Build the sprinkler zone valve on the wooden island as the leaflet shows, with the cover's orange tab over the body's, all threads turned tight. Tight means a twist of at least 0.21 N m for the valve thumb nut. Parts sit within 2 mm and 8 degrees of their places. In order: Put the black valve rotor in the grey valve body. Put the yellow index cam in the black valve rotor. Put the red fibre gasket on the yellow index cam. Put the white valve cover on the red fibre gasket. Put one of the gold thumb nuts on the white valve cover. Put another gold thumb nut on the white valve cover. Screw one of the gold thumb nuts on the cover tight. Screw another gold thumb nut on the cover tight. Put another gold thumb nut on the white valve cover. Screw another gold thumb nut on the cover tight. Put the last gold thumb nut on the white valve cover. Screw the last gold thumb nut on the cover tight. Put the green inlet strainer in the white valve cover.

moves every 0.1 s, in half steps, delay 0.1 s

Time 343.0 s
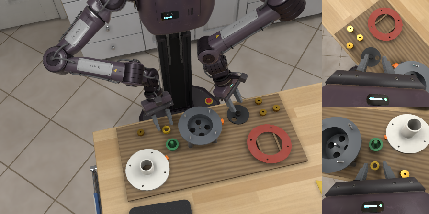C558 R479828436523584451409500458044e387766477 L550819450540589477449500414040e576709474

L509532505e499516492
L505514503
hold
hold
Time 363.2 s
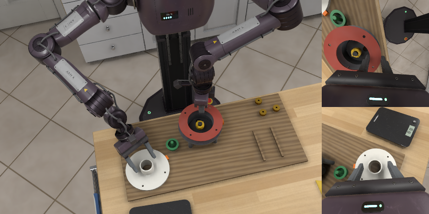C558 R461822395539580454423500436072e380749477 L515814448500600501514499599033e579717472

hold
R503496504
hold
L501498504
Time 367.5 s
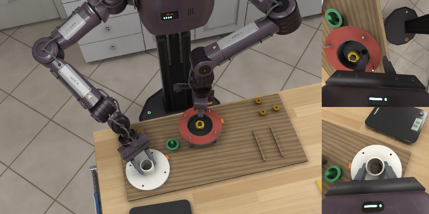C558 R462831395539580454423500436049e381752476 L515820448500600500514500599045e578720471

R503462506 L507468503500496500496
R509434507500504500500 L521444505500482500500
R512414514500506500500 L539430506500466500500e531450530
R522402527498510500500 L564436509500446500500e547448544
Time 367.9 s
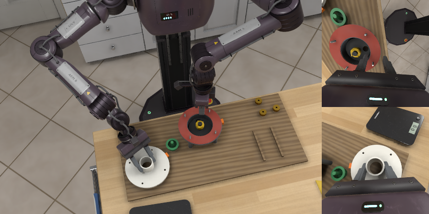C558 R463821396538580453422500437049e380749476 L518811449500600500504500600041e583713476

R534404538498514500500 L587452512500430500500e560460554
R550428553500518500500 L599474512500418500500e565478557
R566454567500518500500 L600490510500410500500e564500553
R574480576500518500500 L598500510500406500500e562518552
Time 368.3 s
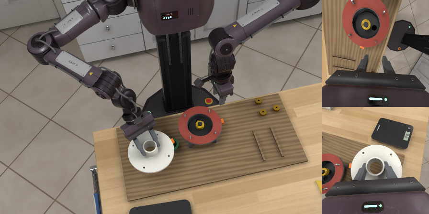C558 R471804405532580449415500447049e383746472 L537802451499600500449500586041e599708489

R576494580502520500500 L595500510502406500500e556520552
R577500584502520500500e588506424 L590500509502406500500e544504554
R577498582500518500500e607480420 L591500511500406498500e538502553
R572506580500516500500e620458424 L591498511500406498500e538514553
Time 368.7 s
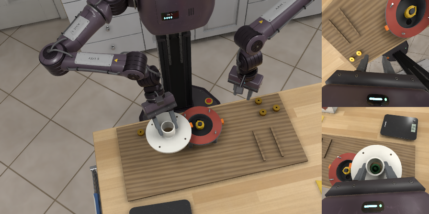C558 R488802422524580445408500460049e400745457 L558802452499600500405499530041e610710502

R565514573500512500500e626440437 L591502511500408498500e538524551
R544518552498508502500e599448461 L591516511500408498500e534530550
R523516531e562470481 L586534510500408500500e526534541
R508508515502502500500e525486492 L568558508500414500500
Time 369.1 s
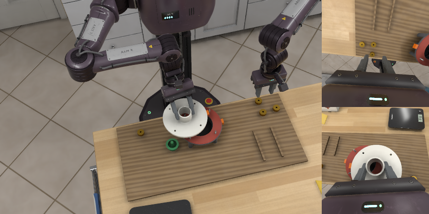C558 R500805434520579442406499467049e419736448 L576804454500600500405500467041e617715512

L550578507502422498500
L535582505500436498500
R496498503 L525576502500454498500
R499498504 L512556502500476500500
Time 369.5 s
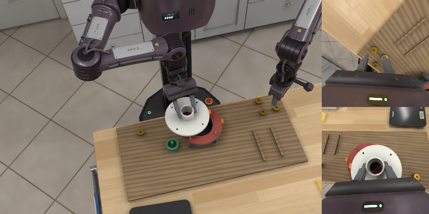C558 R501807436519580443405500468049e423734447 L589822455500600501444500417041e620725515

L502534502498494500500
L498514502
hold
L496498503
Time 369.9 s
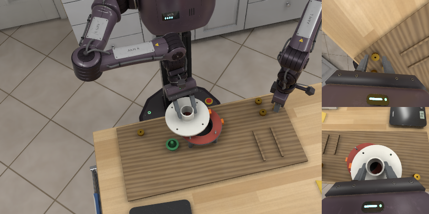C558 R501807436519580443405500468049e423735447 L591829455500600500449500414041e620726514

hold
hold
hold
R496498503 L496498501
R494498503
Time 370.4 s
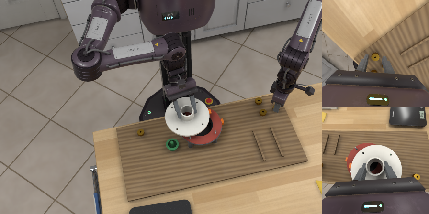C558 R501807436519580443405500468049e423735447 L591829455500600500449500414041e620727514

L496496501
hold
hold
hold
R504498501
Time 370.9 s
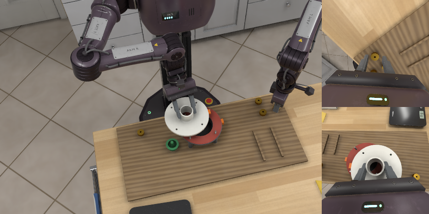C558 R500807436519580443405500468049e422735447 L590829455500600500449500414041e620726514

R514498498e516488498
R527498492e531474493
R536498487498500498500e538470494
R540500484e542470496 L498500502
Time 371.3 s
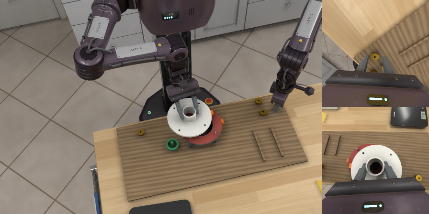C558 R504807435519580443405500468049e426732446 L590829455500600500449500414041e620726514

R538500486e542472498
R525502492e530480500
R508506497e516488500
R500502500e508492501
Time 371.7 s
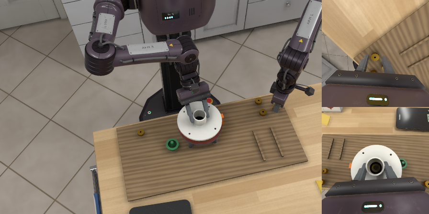C558 R512808431519579442405500468049e435726446 L591829455500600500449500414041e620726514

Re502500500
hold
hold
R498500502e506492501
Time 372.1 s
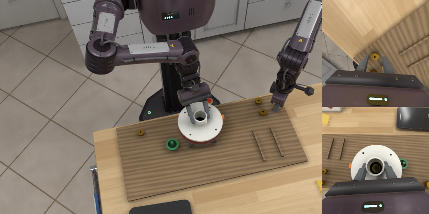C558 R513809431519579442405500468049e436725446 L590829455500600500449500414041e620726514

R498502502e506490501
R496506503e506490501
R496508503e508492501
Re504492501
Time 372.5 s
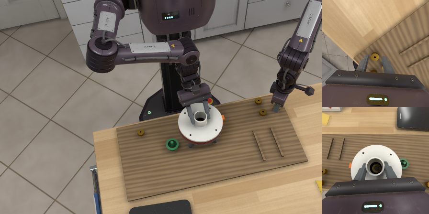C558 R513810431519579442405500468049e437722446 L590829455500600500449500414041e620726514

hold
hold
R498500502 L496502503
R498504502 L495510505e499514494
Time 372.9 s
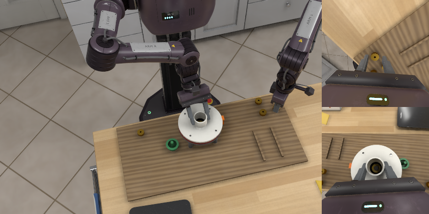C558 R513811431519579442405500468049e438722446 L590829455500600500449500414041e620726514

R496508503 L495518505e499520492
R496512503 L495522505e499518492
R498510502 L496518503
R498506502 L496514503
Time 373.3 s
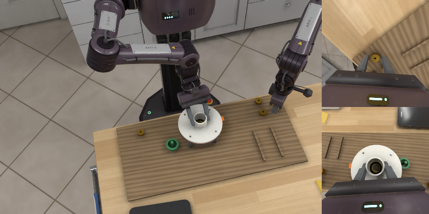C558 R513814431519579442405500468049e438723446 L590834456500600500449500414041e620730513

L496506503
hold
L498498502
R496502503500500500527 L498498502500500500460
hold
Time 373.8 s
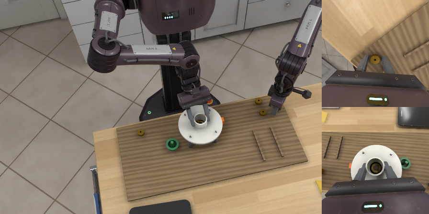C558 R513814431519579442405500468049e438724446 L590835456500600500449500414041e620730513

hold
hold
hold
R498498502
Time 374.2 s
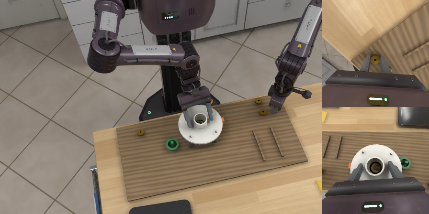C558 R513814431519579442405500468076e438724446 L590835456500600500449500414027e620730513

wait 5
R496498501
hold
hold
hold
R498484502 L498484502
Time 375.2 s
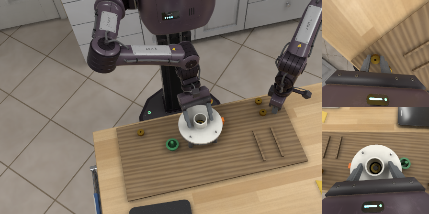C558 R513814431519579442405500468076e438724446 L590835456500600500449500414027e620730513

R498464502500500500464 L498464502500498500500
R499436504502498500500 L498436502500490500500
R497412507506494501500e474436516 L496410503500482498500
R491400505511488504500e463420526 L492398503500472498500
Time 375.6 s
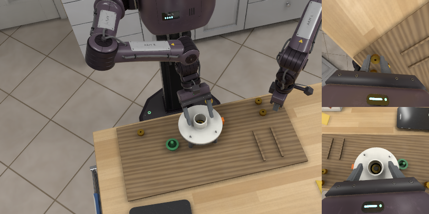C558 R513804431520580444406500467076e435715448 L590825455500600500454500411027e621727517

R482398505513486506500e447436528 L484396500500462500500e496462503
R456412502513484506500e419462528 L459410496502456502500e485446482
R427434501513482506500e398484533 L430430492502452500500e474442459
R405464498515482506500e386506539 L407458487502448500500e463444443
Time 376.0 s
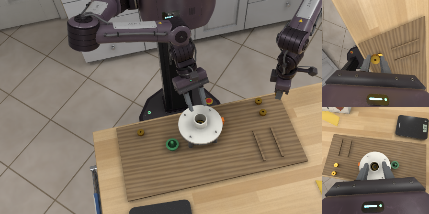C558 R506783432522586454410499456040e417705455 L584804455499600500482500402027e619717515

R393488500517482508500e387520543 L395482485500444500500e458460433
R391500500516480510500e398526547 L393494485500442500500e455478428
R391502500516478512500e411524553 L393498487500440502500e447478427
R391502502516478514500e424512560 L395500489500438502500e439474428
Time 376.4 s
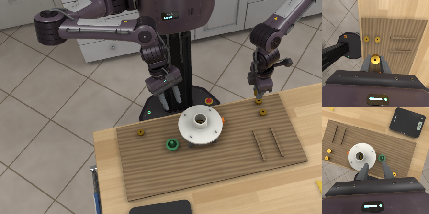C558 R483781431522592468418500443040e393710467 L561801451501600500525500403027e608709500

R391500502514478512500e438508558 L395498489500438502500e435484429
R391500502514478514500e451504552 L395498487498438502500e433498431
R391504502514480514500e466498545 L393500487498440500500e428502434
R397518499514480514500e473502536 L395500487500444500500e417490441
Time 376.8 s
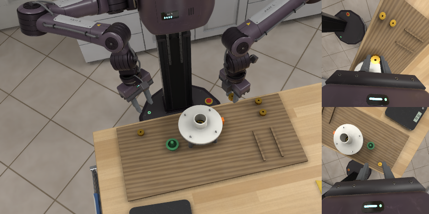C558 R461781431518596481427500431040e383711477 L540801448500600500563500422027e598707488

R405540500512480514500e483512519 L395498487500446502500e414492450
R432568502510482515500 L397498487500448502500e416506452
R464590503508482515500 L397500487500454502500e415514456
R486602504508484515500 L405506488498460500500
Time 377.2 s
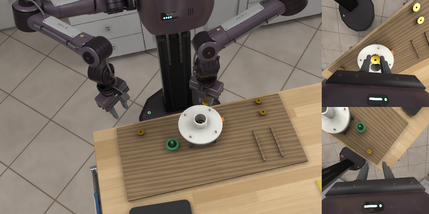C558 R440793431509599494440501420040e378714481 L513801444500600500591500458027e573707474

R497604505506486513500 L420514490498468500500
R501596504503488510500 L451522495498478502500
R501584504503492506500e519532465 L482524501500488502500
R503560506e513536476 L501516504
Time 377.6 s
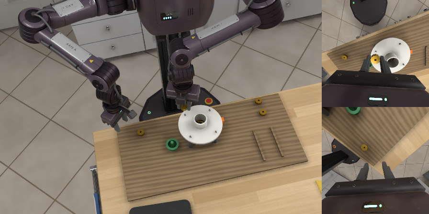C558 R438816431501600500449500414040e384719472 L498805442500600500598500479027e563712469

R503536506e506526487
R502516502498500500500 L503498506498500500500
hold
L502498502
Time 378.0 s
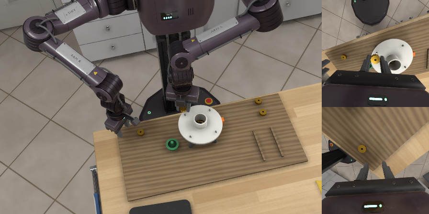C558 R439823431500600500449500414040e384722470 L498806442500600500598500480027e563712469

hold
hold
hold
R503496504
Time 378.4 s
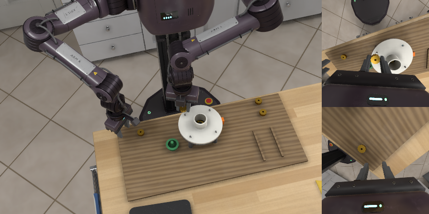C558 R439823431500600500449500414040e384722471 L498806442500600500598500480027e563712469

R505496503 L505500503
R505498503
L505498503
hold
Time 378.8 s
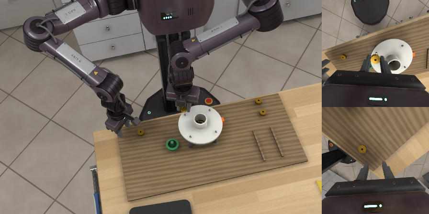C558 R439823431500600500449500414040e384722470 L498807442500600499598500480027e563712469

hold
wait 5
L505510503
L505520503
L506528501
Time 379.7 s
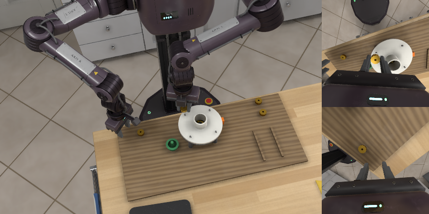C558 R439823431500600500449500414040e384722470 L499808442500600500598500480027e563714468

L506530501
L503524504
L502514502
L503510504
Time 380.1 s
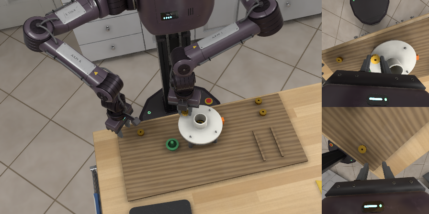C558 R439823431500600500449500414040e384722470 L499814442500600500598500480027e563717468

L503508504
hold
hold
L502500502500548500500e490482503
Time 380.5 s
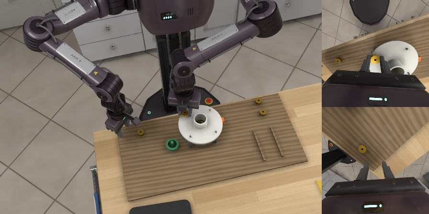C558 R439823431500600500449500414040e384722470 L499815442500600499598500480027e563718467

L502500502500598500500
L502500502500616500500e481468507
L502500502500618500500
L502500502498616500500e477468507
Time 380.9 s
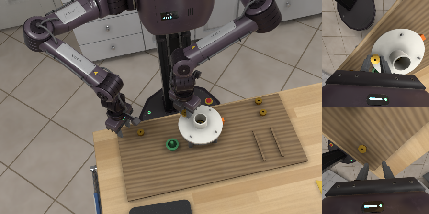C558 R439823431500600500449500414040e384723470 L499815442500600500561500421027e560710469

L502502502498616500500
L502502502500616500500e473470510
L502502502498616500500
L500502502498616500500
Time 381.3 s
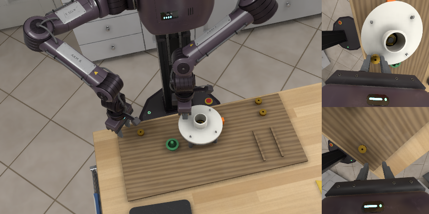C558 R439823431500600500449500414040e384723470 L499815442500600500487500401027e556705471

L501502504498616500500e466470513
L501502504498616500500
L501502504498616500500
L501502504498616500500e488496502
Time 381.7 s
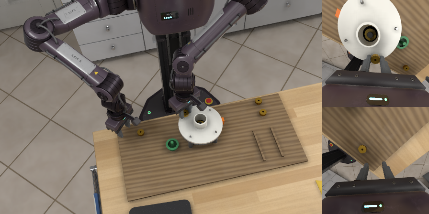C558 R439823431500600500449500414040e384723470 L499815442500600500409500458027e549696475

L501502504500616500500e499506496
L501500504500616500500e498504498
L501500504500616502500e498504498
L501500504500616502500e499506496
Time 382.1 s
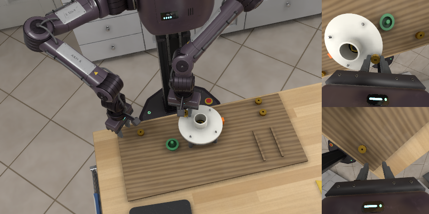C558 R439823431500600500449500414040e384723470 L499815442500600500406500534027e548696475

L501500504500616500500e501508496
L501500504500616500500e501508496
L503500504500616502500e498502498
L503500504500616502500e496502499
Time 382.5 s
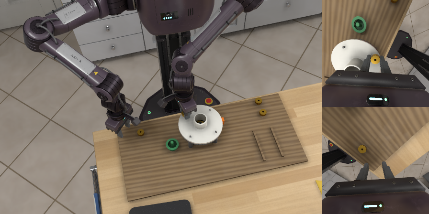C558 R439823431500600500449500414040e384723470 L499815442501600500468500595027e549697475

L503500504500616500500e499506496
L503500504500616500500e497504496
L503500504500608500500e494500501
L503500504500566500500
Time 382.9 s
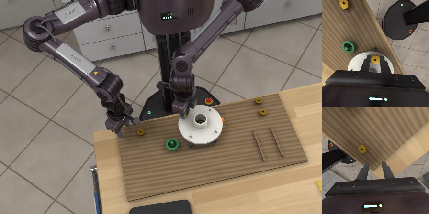C558 R439823431500600500449500414040e384722470 L499815442500600500554500584027e549696475

L503500504500522500500
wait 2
L503500504500500500510
L503500504500500500506
hold
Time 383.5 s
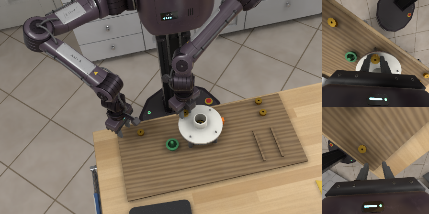C558 R439823431500600500449500414040e384723470 L499815442501600500577500564027e548696475

hold
hold
hold
R511498504 L500490502
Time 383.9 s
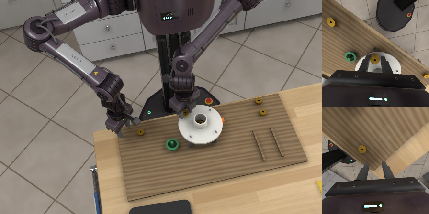C558 R439823431500600500449500414040e384723470 L500815442501600500577499564033e548696475

R527498506 L500476502
R550502511 L504460501500498502539
R573508514 L508444501505496503500
R567518512 L520448499512486512500
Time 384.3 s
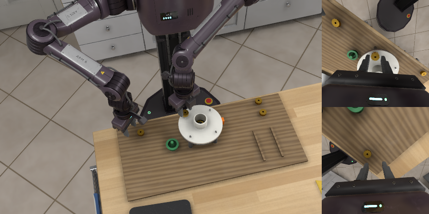C558 R447824432500600500449500414040e388722467 L499809442500600501576500565033e549693477

R537528507 L538470494524470527500
R513526504 L546490493532460536500
R502512502 L541496492532458540500e621562496
L536496495528458542500e624576508
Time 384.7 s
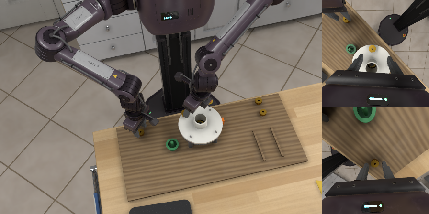C558 R454829433500600500449500414040e395724461 L507803440477596516558500581072e568695478

L536496495522458543500e621580523
L536496495519458546500e611576538
L535498493515456548500e603578552
L535500491511458549500e594584561
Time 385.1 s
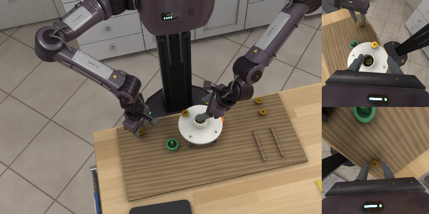C558 R454829433500600500449500414040e394724461 L515803438440578518529500596072e595711484

L535500489507458549500
L531506487503458550500
L524516484499460549500
L506520485498466539500
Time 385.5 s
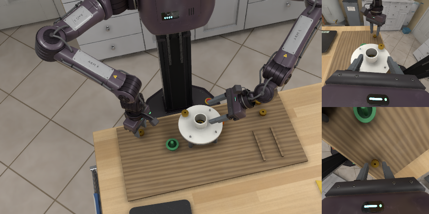C558 R454829434500600500449500414040e394724461 L522805435411545493493500600072e616734503

L480520489497478523500
L460518492497490510500
L452520493
R498500502 L457518494
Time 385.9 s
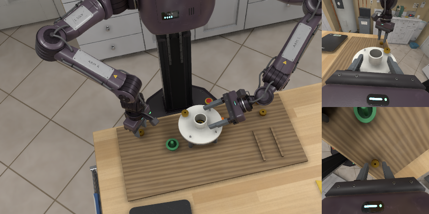C558 R454829433500600500449500414040e395724461 L517809433408534483482500598072e616741504

L465514497
L478508499
hold
hold
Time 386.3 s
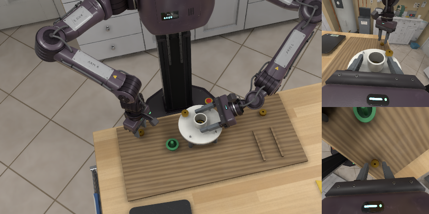C558 R454829434500600500449500414040e395724461 L511812432408535483482500598072e612744499

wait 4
R498500502 L498500502
hold
L498498502
hold
hold
R498504502
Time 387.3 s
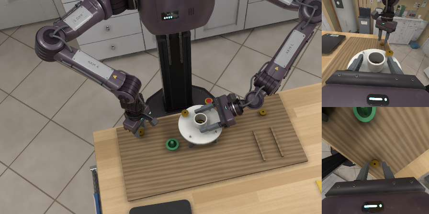C558 R454829434500600500449500414040e394724461 L510812432408535483482500598072e612745498

R497512505
R497518507e503520495
R499520504e503526495
R499520504
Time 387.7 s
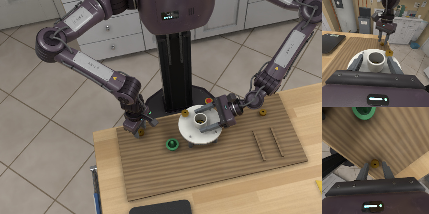C558 R453833434500600500449500414040e394728461 L510812432408535483482500598072e612745498

R500514502
R500506502
hold
hold
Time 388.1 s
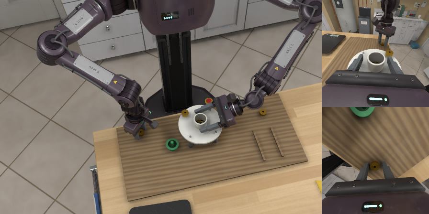C558 R453835434500600500449500414040e394729460 L510812432408535483482500598072e612745498

R500498502500500500460
hold
hold
hold
hold
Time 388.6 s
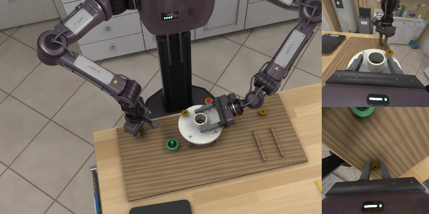C558 R453835434500600500449500414027e394729460 L510812432408535483482500598072e612745498

hold
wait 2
R500482502
R506464501500496500500
R525444494500476500500
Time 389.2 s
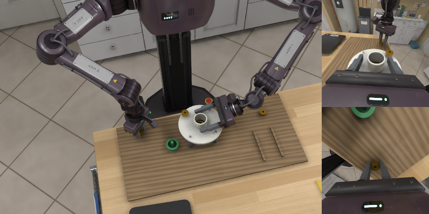C558 R454832434500600500450500413027e394727461 L510812431408535483482500598072e612745498

R549432487500454500500
R572440479500430502500
R589456475500410502500
R593464472500402500500e588464465 L502500502500500502500
